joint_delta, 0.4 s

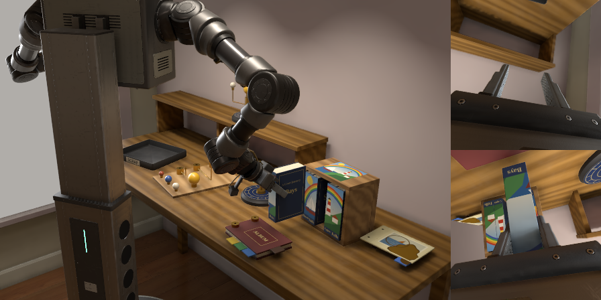R joints -57 56 -44 114 77 -27 59, 89 -541 155, 58 -48 -66, 64 77 0, 39. L joints 31 50 -39 123 -49 -50 92, 552 256 326, 73 -24 -65, 31 95 0, 58. Torso joints 929. Base. Camera -1219 -859 788, 88 33 -35, 35 -93 0

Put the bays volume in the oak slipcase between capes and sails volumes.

R489482552429471469605461 L498501501500503501496500 B500500500
